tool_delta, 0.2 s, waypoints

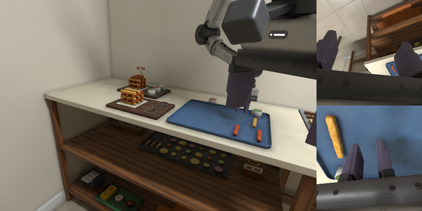R 371 282 745, 0 100 0, -96 0 28, 24. L 143 80 208, 0 100 0, -44 0 90, 94. Base. Camera 346, 1 35 94, 100 -4 0

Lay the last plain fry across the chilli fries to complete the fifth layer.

R504454505500500516500 B500500500
